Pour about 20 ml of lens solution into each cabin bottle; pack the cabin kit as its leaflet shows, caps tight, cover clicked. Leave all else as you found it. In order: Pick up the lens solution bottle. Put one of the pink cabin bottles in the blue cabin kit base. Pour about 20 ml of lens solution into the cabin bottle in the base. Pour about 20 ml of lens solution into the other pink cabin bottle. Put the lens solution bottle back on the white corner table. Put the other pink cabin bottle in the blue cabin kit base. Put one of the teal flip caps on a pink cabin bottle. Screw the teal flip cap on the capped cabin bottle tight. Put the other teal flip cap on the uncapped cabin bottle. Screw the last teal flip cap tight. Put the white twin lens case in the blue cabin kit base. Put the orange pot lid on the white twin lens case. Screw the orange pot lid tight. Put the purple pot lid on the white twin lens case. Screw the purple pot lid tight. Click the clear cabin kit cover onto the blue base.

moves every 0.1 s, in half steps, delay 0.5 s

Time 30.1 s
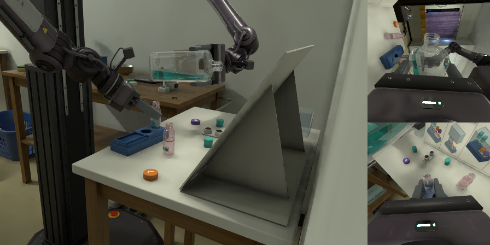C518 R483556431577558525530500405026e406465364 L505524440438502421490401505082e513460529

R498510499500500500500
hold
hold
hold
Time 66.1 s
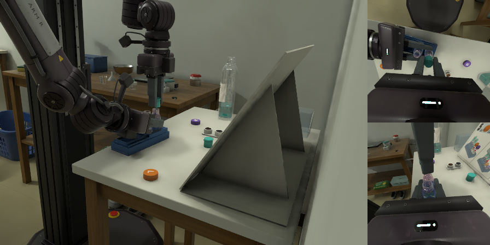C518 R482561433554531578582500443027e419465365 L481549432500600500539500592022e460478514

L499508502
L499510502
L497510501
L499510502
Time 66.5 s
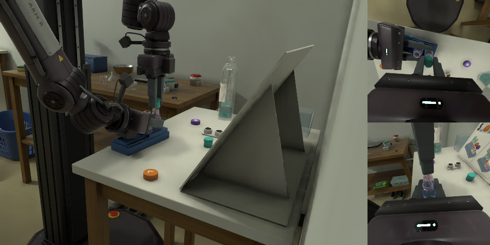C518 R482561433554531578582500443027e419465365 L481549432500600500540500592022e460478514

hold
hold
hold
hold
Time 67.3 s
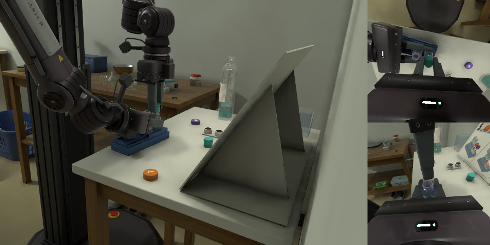C518 R482561433554531578582500443027e419465365 L481552432500600500540500592022e457478513

L501512503500504500500
L499508504500524500500
L499504504498550499500
L501504504500578500500
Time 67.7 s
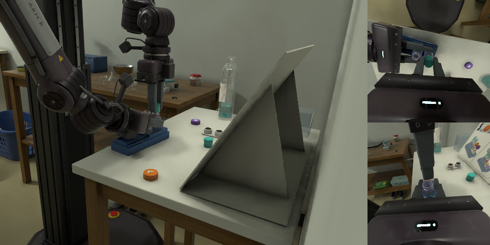C518 R482561433554531578582500443027e419465365 L481552432500600500540500592022e458478513

L501504504500598500500
L501504504500606500500
L501504504500608500500
L501504504500610500500
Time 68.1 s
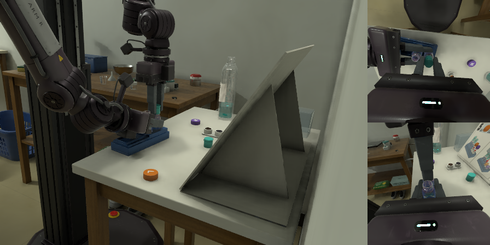C518 R482561433554531578582500443027e419465365 L482553432500600500551500586022e457478513

L502504505501610498500
L502504505501608498500
L503504503500608500500
L503504503500608500500
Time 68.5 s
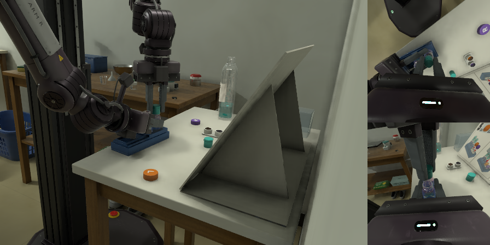C518 R482561433554531578582500443027e419465365 L482554432500600500596500529022e462478517

L503504503501608498500
L501504503499608497500
L501504503499604497500e530500493
L501504503501588498500
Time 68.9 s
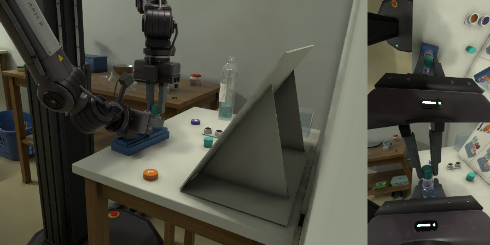C518 R482561433554531578582500443027e419465365 L482554432500600500586500449022e467478519

L501504503501566498510
L501504503501536498509
hold
L503504503498504499500
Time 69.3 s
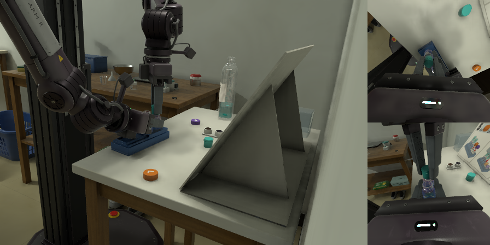C518 R483561433554531578582500443027e419465365 L482554432500600500512500401022e474478517

L501504503498502499500
hold
hold
Le515498493
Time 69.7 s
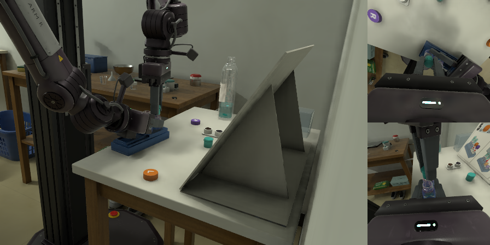C518 R483561433554531578582500443027e419465365 L482554432500600500482500402022e476478516

Le531496485
Le538496481
Le541494480
Le543492479
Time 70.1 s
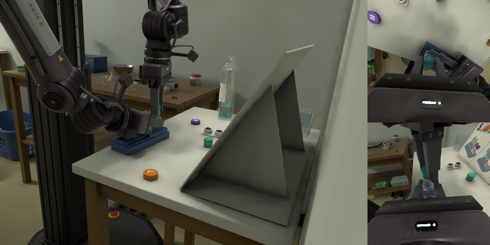C518 R482561433554531578582500443027e419465365 L482555432500600500481499402031e477478516

L499498502500496500500e541490480
L499488502500476500500e508498490
L499476504500450500500
L497474503500422500500
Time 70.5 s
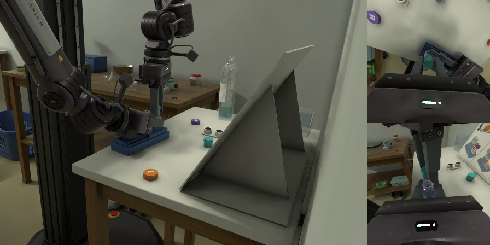C518 R482561433554531578582500443027e419465365 L482554432500600499481499402031e483477514

L497478503500400500500
L499486504500390500500
L501494504500388500500
L499498502500388500500
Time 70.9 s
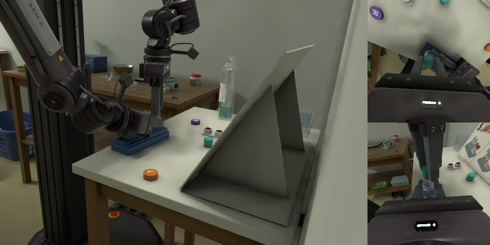C518 R482561433554531578582500443027e419465365 L483553432500600499494499400031e490476511

L497500501500390500500
L497498501500390500500
L497498503498390499500
L497498501498390499500
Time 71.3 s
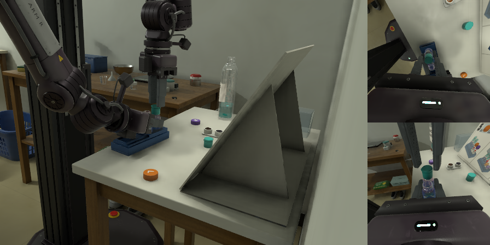C518 R482561433554531578582500443027e419465365 L482549432500600500574500432031e474478517

L497500501500390500500
L498500499500388500500
L497498501501388498500
L497498501500390500500
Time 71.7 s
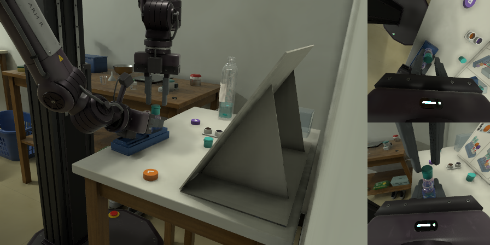C518 R482561433554531578582500443027e419465365 L482548432500600500599500512031e468478520

L500498500500390500500
L500500500500390500500
L500498500501388498500
L500498500501388498500
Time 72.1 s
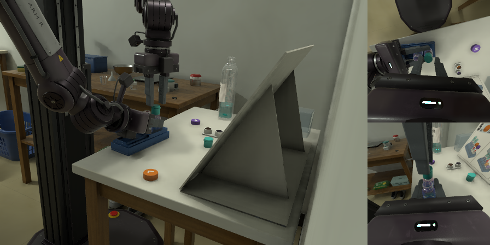C518 R482561433554531578582500443027e419465365 L481548432500600500555500583031e465478520

L503498499500390500500e489502483
L500500500500390500500
L499502502500390500500
L499514502500390500500
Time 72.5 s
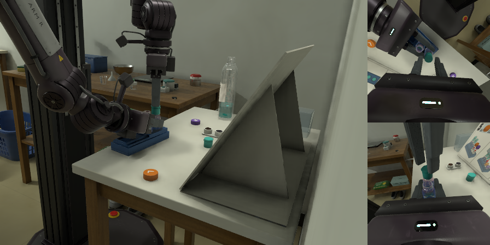C518 R482561433554531578582500443027e419465365 L482548432499600500483500599031e463478518

L501530503501392498500
L499526502501408498500
L499512502500432500500e464490469
L501504503500462500500e489496488
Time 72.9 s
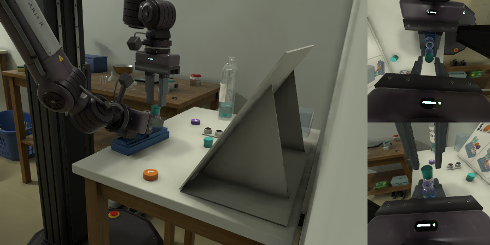C518 R482561433554531578582500443027e419465365 L482548431499600500409500542031e459478512

L501500503501488498469
hold
hold
L499500502
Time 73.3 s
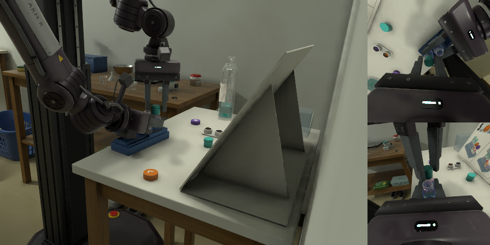C518 R482561433554531578582500443027e419465365 L482553431499600500403499478031e449477505

hold
hold
hold
hold
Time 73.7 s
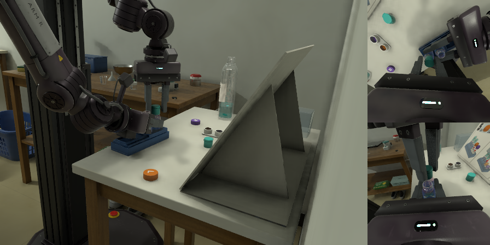C518 R482561433554531578582500443027e419465365 L482553431500600500406500467027e447476503

L501500503498526499500
L501500503498554499500
L499500502500580500500
L499500502500600500500
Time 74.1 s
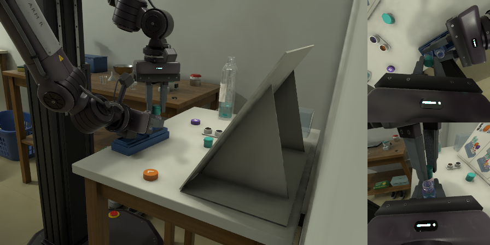C518 R483561433554531578582500443027e419465365 L482553431500600500405500467024e447476503

L499500502500610500500
L499500504500610500500
L499500504500610500500
L499500504500612500500
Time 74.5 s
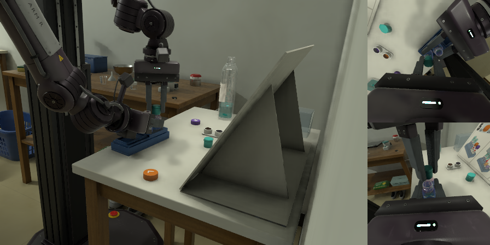C518 R483561433554531578582500443027e419465365 L482553431500600500400500504024e452477507

L499500504500612500500
L501500504500610500500
L501500504501610498500
L501500504501610498500
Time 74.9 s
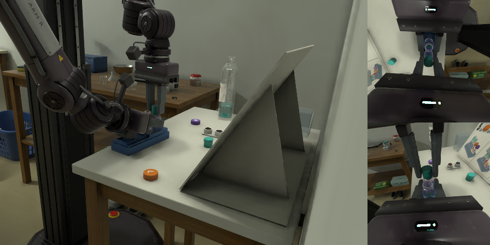C518 R483561433554531578582500443027e419465365 L482554431500600500428500569024e457478513

L501500504501610498500
L501500504501608498500
L501500504501610498500e533500497
L501500503500608500500
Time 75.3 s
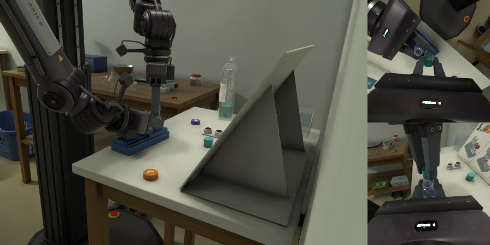C518 R483561433554531578582500443027e419465365 L481554432500600499514501599024e464478518

L501500503500608500500
L501500503501608498500
L501500503501610498500
L501500503501608498500
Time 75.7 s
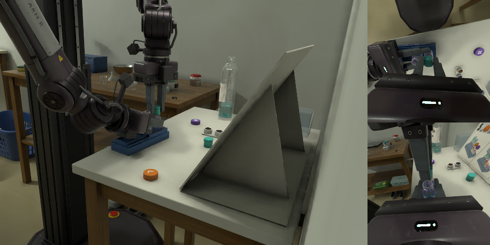C518 R482561433554531578582500443027e419465365 L482554432500600499577500564024e467478519

L501500503499606497500
L502500501499608497500e564492475
L502500501501608498500
L502500501501604498500
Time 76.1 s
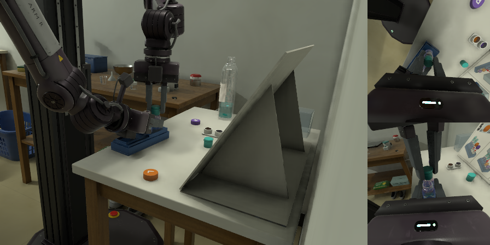C518 R482561433554531578582500443027e419465365 L482554432499600500599501485024e474478518

L501500503499590497500
L501500503498572499500
L501500503500554500500
L499500502500540500500
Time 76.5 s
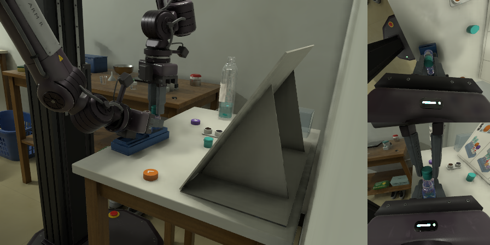C518 R482561433554531578582500443027e419465365 L482554432499600500555500416024e485477514

L497500501498526499500
L499500502498516499500
L499500502498508499500
hold
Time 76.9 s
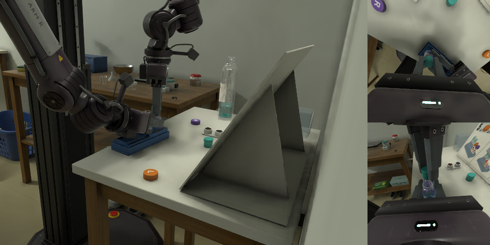C518 R483561433554531578582500443027e418465365 L483554432499600500491500400024e498473508

hold
R497500501500498500510 L499500502498502499510
L499500502498502499509
hold
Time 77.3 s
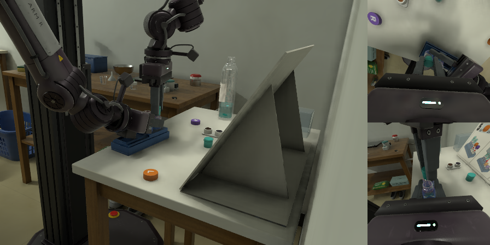C518 R483561433554531578582500443027e418465365 L482554432499600500478500402023e500473507

hold
hold
hold
R494498494 L498486499
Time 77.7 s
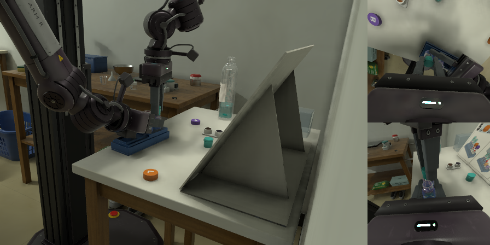C518 R483561433554531578582500443027e418465365 L482554432500600500478500403023e500473507

R484498478 L498466499
R479498469 L514456496500496500516
R476500471 L542456489501490498500
R481500476500500500464 L567472483503486499500
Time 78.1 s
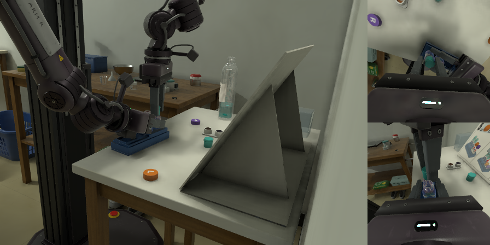C518 R482561433554532578582500443037e419465365 L482554432500600500477500403032e500472507

L583502474502484501500
R500498500 L595518471500484500500
L598514473500484500500
L584520476500486500500
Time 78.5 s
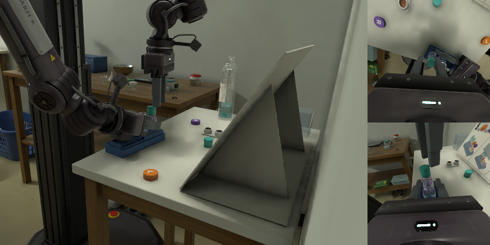C518 R479561428554531578582500443037e417464363 L485547431500600499479499402032e499473507

L564542480498486499500
L540552488498490499500
L518546498
L501530503
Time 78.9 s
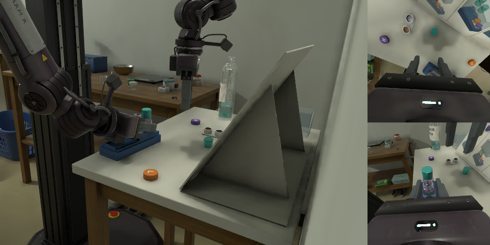C518 R477561425554531578582500443032e415463362 L504547425500600500491500400048e504470501

L499512504
hold
hold
hold
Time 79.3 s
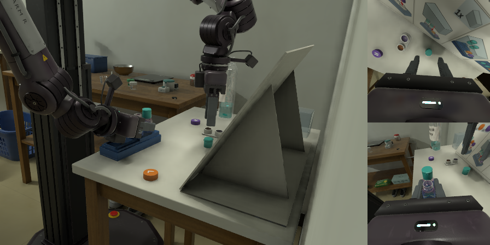C518 R478561425554531578582500443026e415463362 L517557421499600500500500400048e508467495

hold
hold
hold
hold
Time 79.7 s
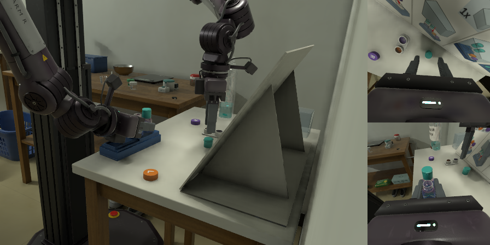C518 R477561426554531578582500443026e415463362 L517559421500600500500500400048e508467495

hold
L497498501
hold
hold
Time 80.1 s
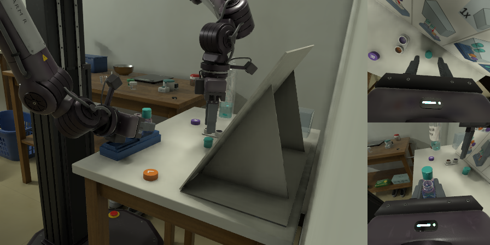C518 R477561426554531578582500443026e415463362 L517559421500600500500500400048e508467495

hold
L497510501500486500494
L497524501501474498500
L499536502501476498500
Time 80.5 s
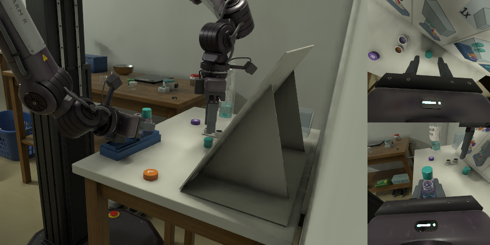C518 R477561426554531578582500443026e415463362 L517559421500600500500500400048e508467495

L499540502498482499500
L499536502498490499500
L499528502
L499514502
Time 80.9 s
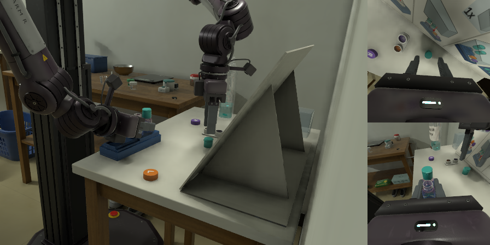C518 R477561426554531578582500443026e415463362 L517562421500600500510500400048e507468494

L499504502
hold
L499498502500500500460
L499498502500500500460
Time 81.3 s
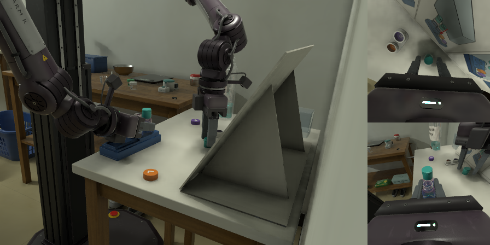C518 R477561426554531578582500443026e415463362 L517570421500600500518500402042e505469492

L499498502500500500460
L499498502500500500465
hold
hold
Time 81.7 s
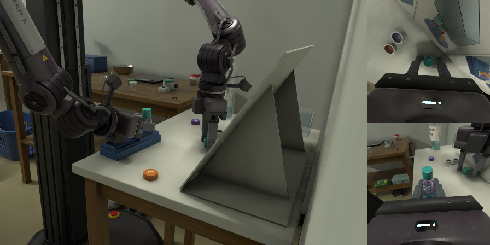C518 R477561426554531578582500443026e415463362 L517571421500600500518500402042e505469491

hold
hold
hold
hold
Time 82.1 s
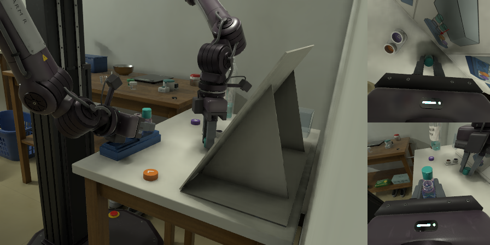C518 R477561426554531578582500443026e415463362 L517571421500600500518500402022e505469491

L497478503
L497456503500494500500
L493442502500466500500
L487440502500434500500e462522523
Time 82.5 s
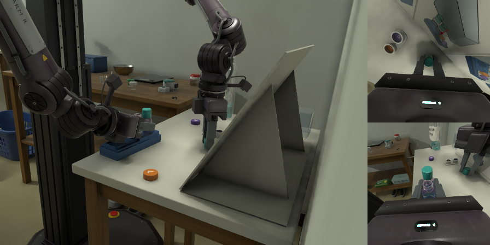C518 R477561426554531578582500443026e415463362 L517571421500600500518500402022e505469491

L470452500500414500500e440530520
L454466499500404500500e428532513
L444478497500398500500
L438486495500398500500
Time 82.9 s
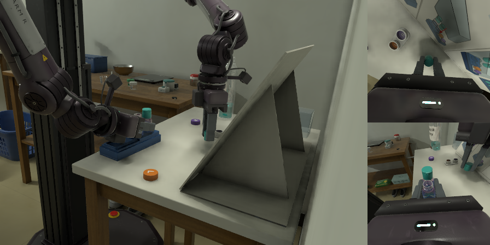C518 R477561426554531578582500443026e415463362 L516565421500600500524500403022e505469494

L437488497500398500500
L439488498500398500500
L439484498498400499500
L442480497498402499500
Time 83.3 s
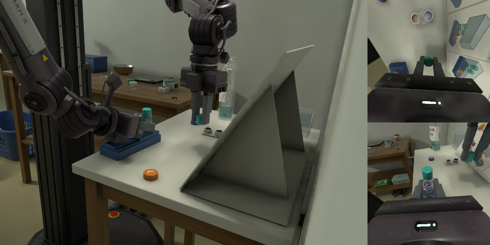C518 R477561426554531578582500443026e415463362 L507554420500600500585500447022e489477500

L448480499500408500500
L454480499500420500500
L468484500500444500500
L482492502500468500500
